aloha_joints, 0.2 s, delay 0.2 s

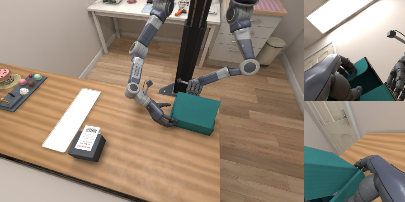R joints 19 57 -51 37 107 -65 -17, 620 -31 66, -38 75 -54, 89 45 0, 93, tips 15 -8 124, 21 98 127, 4 101 125, -12 103 122, -28 101 104. L joints 28 47 -123 78 -83 -92 129, 533 33 115, 99 -14 -6, -6 0 -100, 39, tips 15 -25 123, 21 -77 126, 5 -81 124, -12 -78 121, -28 -76 110. Torso joints 589. Base. Camera 1022 -19 712, -57 -17 -81, -26 96 -1
[0.494, 0.823, -2.147, 1.358, -1.441, -1.608, 2.250, 0.41, 0.015, -0.025, 0.123, 0.021, -0.077, 0.126, 0.005, -0.081, 0.124, -0.012, -0.078, 0.121, -0.028, -0.076, 0.110, 0.336, 0.995, -0.896, 0.648, 1.860, -1.143, -0.296, 0.96, 0.015, -0.008, 0.124, 0.021, 0.098, 0.127, 0.004, 0.101, 0.125, -0.012, 0.103, 0.122, -0.028, 0.101, 0.104, 0.589, 0.000, 0.000, 0.000]

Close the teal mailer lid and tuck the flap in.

[0.607, 0.844, -2.174, 1.627, -1.293, -1.512, 2.076, 0.56, 0.015, -0.008, 0.125, 0.021, -0.078, 0.126, 0.004, -0.078, 0.125, -0.013, -0.078, 0.121, -0.027, -0.081, 0.109, 0.335, 0.994, -0.897, 0.651, 1.862, -1.151, -0.298, 0.94, 0.015, -0.008, 0.124, 0.022, 0.093, 0.127, 0.004, 0.101, 0.125, -0.012, 0.102, 0.122, -0.028, 0.102, 0.104, 0.589, 0.000, 0.000, 0.000]
